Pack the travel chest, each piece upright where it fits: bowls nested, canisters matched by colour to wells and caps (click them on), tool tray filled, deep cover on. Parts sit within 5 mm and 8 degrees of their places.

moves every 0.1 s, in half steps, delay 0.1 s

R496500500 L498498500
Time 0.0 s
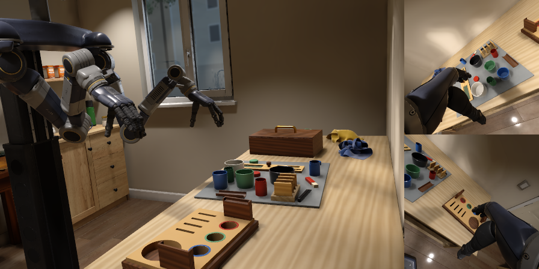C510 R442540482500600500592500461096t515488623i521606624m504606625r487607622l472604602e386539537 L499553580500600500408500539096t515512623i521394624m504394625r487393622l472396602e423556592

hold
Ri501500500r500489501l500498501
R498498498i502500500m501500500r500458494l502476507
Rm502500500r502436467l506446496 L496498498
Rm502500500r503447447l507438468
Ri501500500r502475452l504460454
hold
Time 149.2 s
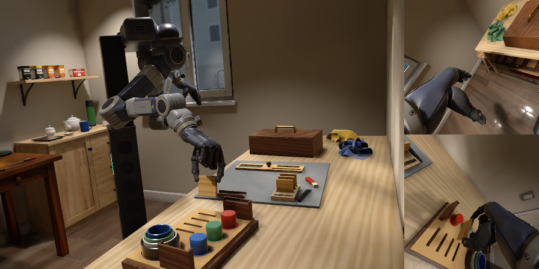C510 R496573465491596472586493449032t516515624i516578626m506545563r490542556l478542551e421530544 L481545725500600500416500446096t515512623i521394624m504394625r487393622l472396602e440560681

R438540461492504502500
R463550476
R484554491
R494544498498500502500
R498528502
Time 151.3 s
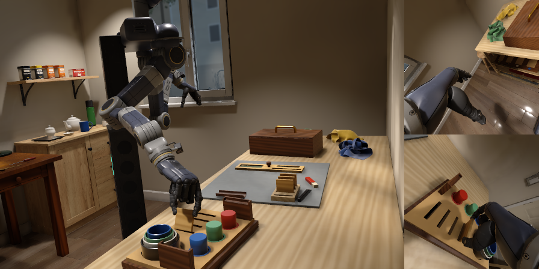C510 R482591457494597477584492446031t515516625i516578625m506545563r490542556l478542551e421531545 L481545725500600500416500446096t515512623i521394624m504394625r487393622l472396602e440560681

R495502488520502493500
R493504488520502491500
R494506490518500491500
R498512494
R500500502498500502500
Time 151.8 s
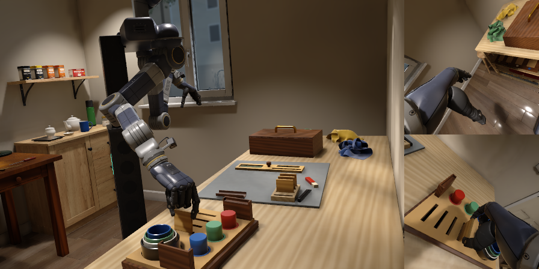C510 R481591454501600496583497445031t515515625i516578625m506545563r490542556l478542551e425527536 L481545725500600500416500446096t515512623i521394624m504394625r487393622l472396602e440560681

hold
hold
hold
hold
hold
R500496500
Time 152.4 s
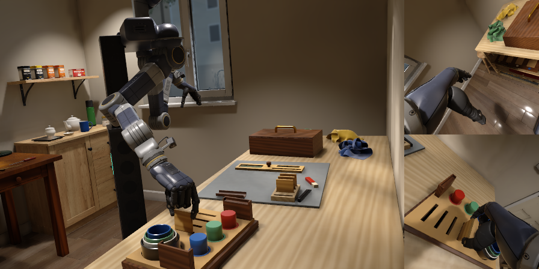C510 R481591454501600496583497445032t515514625i516578625m506545563r490542556l478542551e425527537 L481545725500600500416500446096t515512623i521394624m504394625r487393622l472396602e440560681

R500490500
R500488500
R500488500e502506504
hold
hold
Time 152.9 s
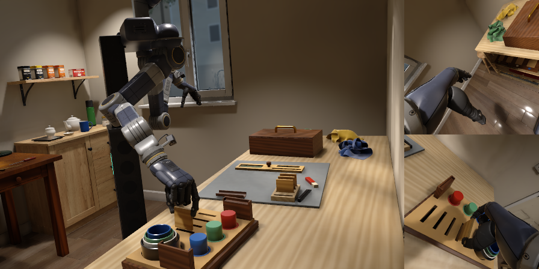C510 R481589454501600496583497445033t515514625i515578625m506545563r490542556l478542551e424527537 L481545725500600500416500446096t515512623i521394624m504394625r487393622l472396602e440560681

R500498502
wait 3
R500498502496500500500
R500498504492500502500
R502500506490500504500
R502500508488500505500
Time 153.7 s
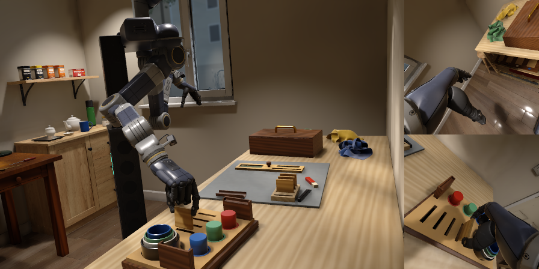C510 R481589454500600493583496445033t515514625i515578625m506545563r490542556l478542551e424528538 L481545725500600500416500446096t515512623i521394624m504394625r487393622l472396602e440560681

R504500508486500505500
R502498508484500505500
R502500510484500505500
R504500508484500505500
R502500506488500505500
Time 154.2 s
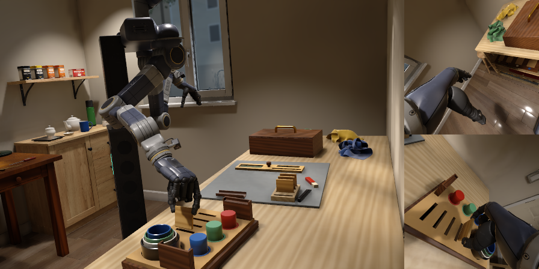C510 R482589455495598479584493446033t515514625i515578625m506545563r490542556l478542551e422531544 L481545725500600500416500446096t515512623i521394624m504394625r487393622l472396602e440560681

R502498506490500504500
R502498504494500502500
R502498502496500502500
hold
hold
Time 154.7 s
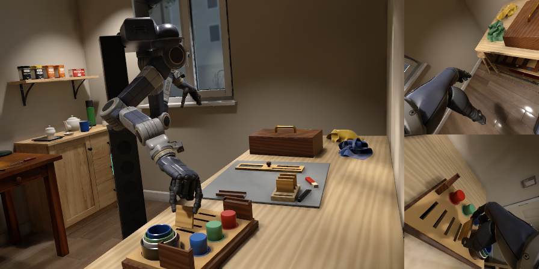C510 R482589456492595471584491446033t515514625i515578625m506545563r490542556l478542551e421532547 L481545725500600500416500446096t515512623i521394624m504394625r487393622l472396602e440560681

hold
R498502502498500500500
R498506504496498498500
R500508506496496498500
R500508506
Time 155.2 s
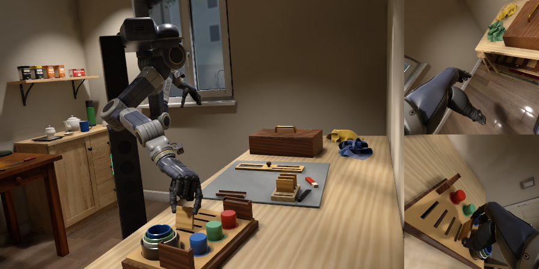C510 R482590456493595469584489447033t515514625i515578625m506545563r490542556l478542551e421533548 L481545725500600500416500446096t515512623i521394624m504394625r487393622l472396602e440560681

R502506508498500500500t501525495r499501499
R502506508
R498506508502500498500
R494504500510500496500
R494500490518502495500
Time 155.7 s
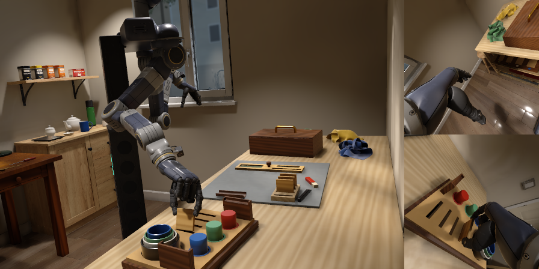C510 R482592458494595469585489448033t515514625i515579625m506545563r490543556l478542551e421534550 L481545725500600500416500446096t515512623i521394624m504394625r487393622l472396602e440560681

R493500486522502493500
R495502488522500493500
R495500488522500495500
R495500488522502493500
R495502488520502491500
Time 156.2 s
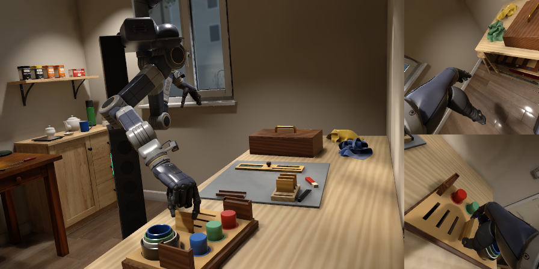C510 R481592455499599490584495445033t515514625i515579625m506545563r489543556l478542551e423530541 L481545725500600500416500446096t515512623i521394624m504394625r487393622l472396602e440560681

R495502488518500491500
R496504492512500495500
R500508498
R500510502
R500510504
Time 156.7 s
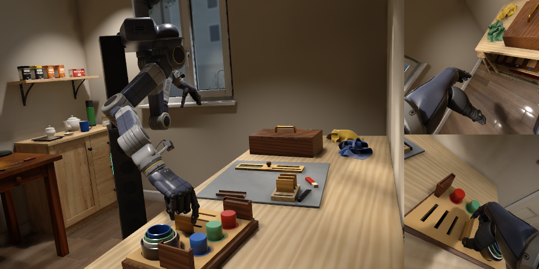C510 R481594453505600502583497444033t515514625i516579625m506545563r489543556l478542551e427528535 L481545725500600500416500446096t515512623i521394624m504394625r487393622l472396602e440560681

R500510502
R500510502
R500506502
hold
hold
Rt501518497i501483497
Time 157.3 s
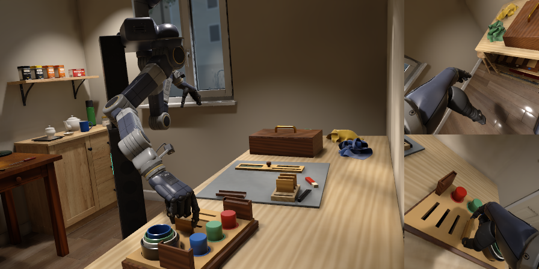C510 R481597454505600501583497444033t515514625i516579625m506545563r489543556l478542551e428529535 L481545725500600500416500446096t515512623i521394624m504394625r487393622l472396602e440560681

Rt500505500i500495500
Rt500499500i500501500
Rt500498500i500502500
Rt500497500i500503500
Rt500496500i500504500m500500501r500500501
Rt500494500i500506500m500499505r500499502l500500503
Rt500496500m500500506r500498506l500499504
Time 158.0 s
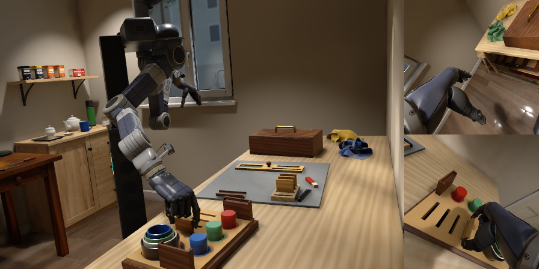C510 R481597454504600501583497444040t515509625i515583625m506545563r490543556l478542551e428529535 L481545725500600500416500446096t515512623i521394624m504394625r487393622l472396602e440560681

Rt500498500m500500506r500499504l501497504
Rm500500506r500499506l501498505
R500496500t500501500m500499505r500499505l500500503
R500482500m500499504l500500503
R502466502r500500502
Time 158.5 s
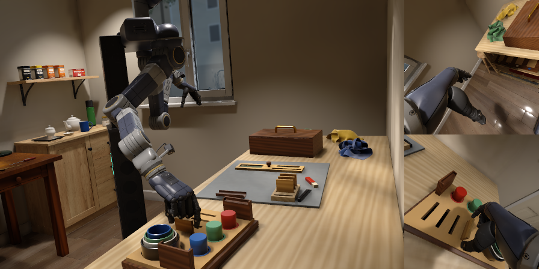C510 R481596454504600501583497444044t515506625i515587625m506544573r490540564l478540558e428529535 L481545725500600500416500446096t515512623i521394624m504394625r487393622l472396602e440560681

R509458510m500500501r500500501
R521456521500498500500t500499500i500501500l501500501e488494509
R544462536e493506514
R564468549500498500500e503520518
R575474556500496502500e507522514
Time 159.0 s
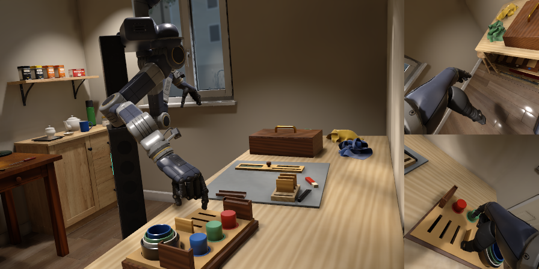C510 R488586459504600501584497445044t515506625i515588625m506543574r490540566l479539559e425528537 L480545725500600500416500446096t515512623i521394624m504394625r487393622l472396602e440559681

R579480560500494502500
R581484562500494502500
R579486562500496502500
R579488562500494500500
R581492562500494500500
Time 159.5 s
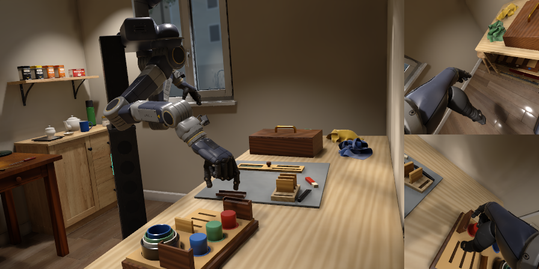C510 R510581476502600501586499449045t515506625i515588625m506543574r490540566l479539560e427531538 L481545725500600500416500446096t515512623i521394624m504394625r487393622l472396602e440560681

R583494562500494502500
R581496562498494502500
R581498562498494500500
R581500562500494500500
R579502562500494502500
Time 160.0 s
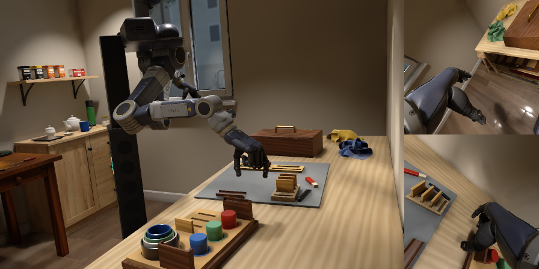C510 R534580493501600500589499454045t515506625i515588625m506543574r490540566l479539560e436535534 L481545725500600500416500446096t515512623i521394624m504394625r487393622l472396602e440560681

R579506562500494502500
R579510560e559508481
R573516558498496500500
R562522549
R546524536500498500500
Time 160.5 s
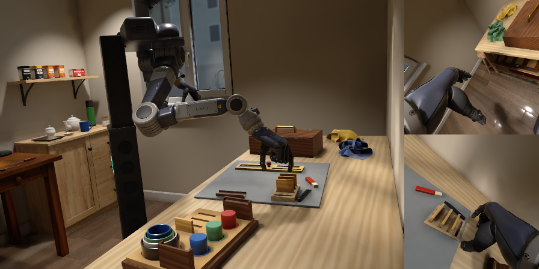C510 R555583509499600499591500459045t515506625i515588625m506543574r490540566l479539560e452538528 L481545725500600500416500446096t515512623i521394624m504394625r487393622l472396602e440559681

R525524521
R510520508
R500510504
hold
hold
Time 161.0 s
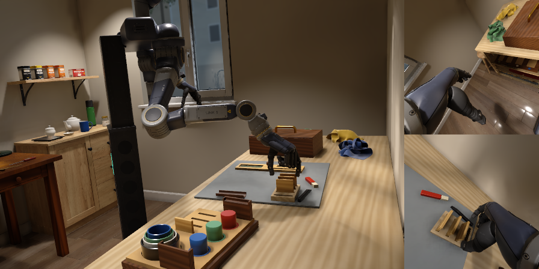C510 R561588513499600500591501459045t515506625i515588625m506543574r490540566l479539560e459540529 L481545725500600500416500446096t515512623i521394624m504394625r487393622l472396602e440559681

R498500500
R498512498
R496522498500498498500t500502500i500497500
R496526498i500496500
R496524500t501509500i501490500m500500497r500501498l500500498
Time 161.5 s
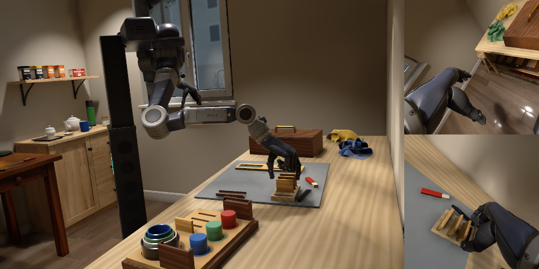C510 R561592513500600500591500460043t515507625i515587625m506543574r490540566l479539560e458541530 L481545725500600500416500446096t515512623i521394624m504394625r487393622l472396602e440559681

R498514500t500503500i500495500m500501500r500500501l500499500
R498504500t500503500i500495500m500500501r500500501l500500501
R498502500r500500501l500500501
Rt501509499i501489499m500500499r500500498l501501499
Rt501518498i501482497m500500497r500500497l501500497
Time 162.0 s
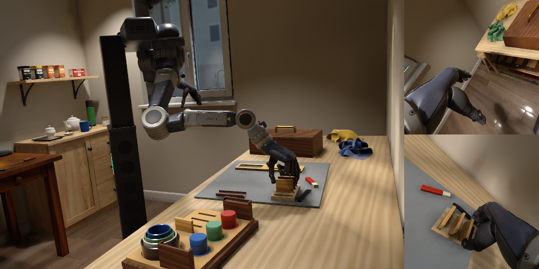C510 R561595513500600500592500460036t515511625i515580625m506543574r490540566l478539560e458542531 L481545725500600500416500446096t515512623i521394624m504394625r487393622l472396602e440559681

Rt501523497i502478496r500500497l501500497
Rm500500497r500500497
Rt502525496i503476495m500500497r500500497l501500497
R498496502m500500497r500500497
R498484502m500500497r500500497
R496466500m500500497r500501497l500500498
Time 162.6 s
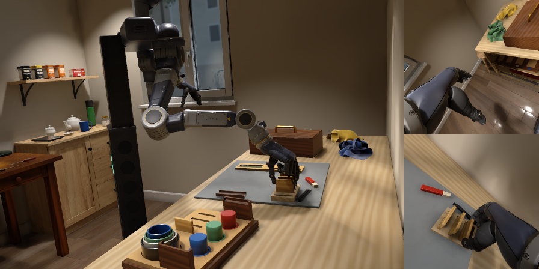C510 R561595513500600500592500460033t515513625i516578625m506544569r490540561l479539555e458542531 L481545725500600500416500446096t515512623i521394624m504394625r487393622l472396602e440559681

R490452494498500500500
R481446489m500500497r500501497l500501498
R459446476496502502500
R438452461494504502500
R424460454492504502500m500501498r500501499l500501499
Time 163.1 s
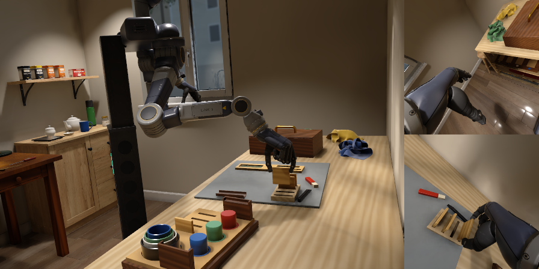C510 R556583509499600497591499459033t515513625i516578625m506544565r490541557l479540552e454538528 L481545725500600500416500446096t515512623i521394624m504394625r487393622l472396602e440559681

R418468450490504502500
R416474448490504504500
R417478446488504503500r499501499l500501499
R417482446488506503500
R415486446488506503500
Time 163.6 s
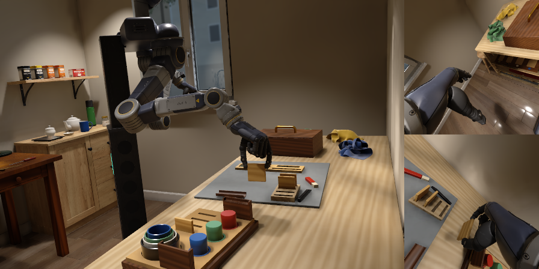C510 R534574495498599487589497455033t515513625i516578625m506545563r490542556l478541551e437533532 L481545725500600500416500446096t515512623i521394624m504394625r487393622l472396602e440559681

R414490448486504503500
R414492448486504503500e462504544
R415498446488506503500e470510547
R415502446490506504500
R417508446490506504500
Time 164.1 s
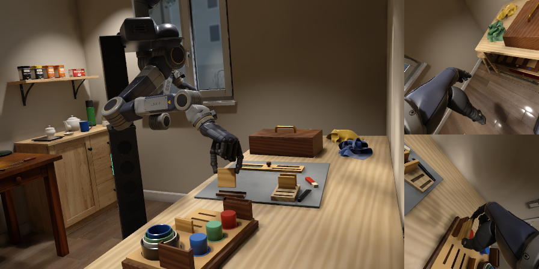C510 R510572479494597475587493451033t515513625i516578625m506545563r490542556l478542551e423531543 L481545725500600500416500446096t515512623i521394624m504394625r487393622l472396602e440560681

R419518446490504504500e484508535
R426530452492504504500e496520536
R440540461492504502500
R463548476494502502500
R482552491
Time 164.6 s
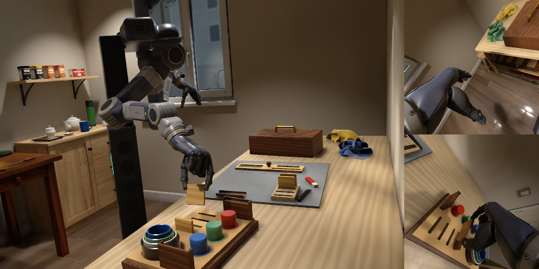C510 R489579465490594468585491449033t515513625i516578625m506545563r490542556l478542551e419532551 L481545725500600500416500446096t515512623i521394624m504394625r487393622l472396602e440560681

R496544498
R500530500
R500514502
hold
hold
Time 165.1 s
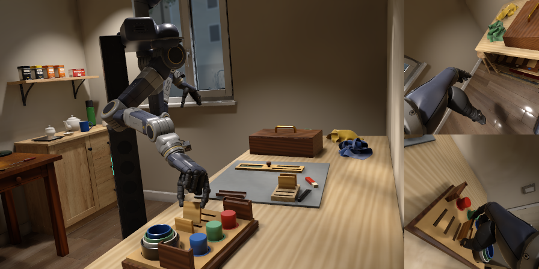C510 R487589464489594467585491448033t515513625i516578625m506545563r490542556l478542551e420534552 L481545725500600500416500446096t515512623i521394624m504394625r487393622l472396602e440560681

hold
R502500502
R504504504498502500500
R504506504
R504506506
R500506508
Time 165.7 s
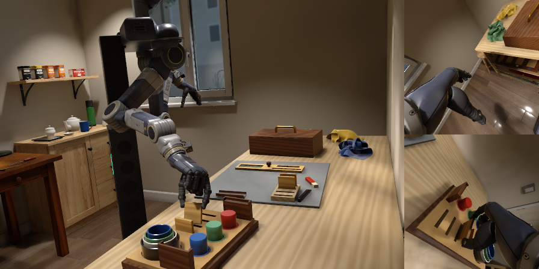C510 R488590464489593466585491448033t515513625i516578625m506545563r490542556l478542551e421535553 L481545725500600500416500446096t515512623i521394624m504394625r487393622l472396602e440560681

R498504508
R496504504504500498500
R494502496514500497500
R495500488520502495500
R495500486522502493500
